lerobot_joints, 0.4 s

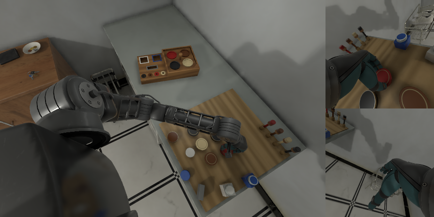R joints -54 54 47 131 58 -57 14, 369 -465 929, 0 0 -100, 100 0 0, 96, tips 15 -12 123, 21 106 124, 4 106 125, -13 107 122. L joints 21 21 -38 99 23 -73 21, 521 83 796, -13 -2 -99, -93 35 12, 43, tips 14 -15 124, 24 -74 125, 6 -73 124, -10 -43 56. Torso joints 358. Base. Head 72 64. Camera 180 59 1501, 14 42 -90, 95 -31 0
{"right_j1.pos": -54.5, "right_j2.pos": 54.3, "right_j3.pos": 46.8, "right_j4.pos": 130.6, "right_j5.pos": 58.2, "right_j6.pos": -57.3, "right_j7.pos": 14.1, "right_grip.pos": 100, "right_thumb_x.pos": 15.0, "right_thumb_y.pos": -12.0, "right_thumb_z.pos": 123.1, "right_index_x.pos": 21.1, "right_index_y.pos": 105.7, "right_index_z.pos": 124.2, "right_middle_x.pos": 4.0, "right_middle_y.pos": 106.4, "right_middle_z.pos": 125.3, "right_ring_x.pos": -12.5, "right_ring_y.pos": 106.7, "right_ring_z.pos": 121.6, "left_j1.pos": 21.3, "left_j2.pos": 20.9, "left_j3.pos": -38.0, "left_j4.pos": 98.9, "left_j5.pos": 22.7, "left_j6.pos": -73.1, "left_j7.pos": 20.9, "left_grip.pos": 45, "left_thumb_x.pos": 13.9, "left_thumb_y.pos": -15.3, "left_thumb_z.pos": 124.0, "left_index_x.pos": 23.5, "left_index_y.pos": -73.9, "left_index_z.pos": 125.1, "left_middle_x.pos": 5.5, "left_middle_y.pos": -73.0, "left_middle_z.pos": 124.5, "left_ring_x.pos": -9.9, "left_ring_y.pos": -43.3, "left_ring_z.pos": 55.5, "t1.pos": 357.6, "forward.pos": 0.0, "left.pos": 0.0, "turn_left.pos": 0.0, "pan.pos": 71.9, "tilt.pos": 64.0}

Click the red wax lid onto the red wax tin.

{"right_j1.pos": -54.8, "right_j2.pos": 53.9, "right_j3.pos": 47.4, "right_j4.pos": 130.9, "right_j5.pos": 58.5, "right_j6.pos": -57.6, "right_j7.pos": 13.7, "right_grip.pos": 100, "right_thumb_x.pos": 14.9, "right_thumb_y.pos": -12.0, "right_thumb_z.pos": 123.1, "right_index_x.pos": 21.1, "right_index_y.pos": 105.6, "right_index_z.pos": 124.3, "right_middle_x.pos": 3.9, "right_middle_y.pos": 106.3, "right_middle_z.pos": 125.3, "right_ring_x.pos": -12.6, "right_ring_y.pos": 106.7, "right_ring_z.pos": 121.6, "left_j1.pos": 19.4, "left_j2.pos": 21.4, "left_j3.pos": -38.4, "left_j4.pos": 98.6, "left_j5.pos": 21.9, "left_j6.pos": -71.1, "left_j7.pos": 21.1, "left_grip.pos": 29, "left_thumb_x.pos": 16.1, "left_thumb_y.pos": -37.8, "left_thumb_z.pos": 120.0, "left_index_x.pos": 22.3, "left_index_y.pos": -65.8, "left_index_z.pos": 123.9, "left_middle_x.pos": 5.5, "left_middle_y.pos": -63.9, "left_middle_z.pos": 122.5, "left_ring_x.pos": -9.9, "left_ring_y.pos": -42.3, "left_ring_z.pos": 57.5, "t1.pos": 356.3, "forward.pos": 0.0, "left.pos": 0.0, "turn_left.pos": 0.0, "pan.pos": 71.8, "tilt.pos": 64.0}
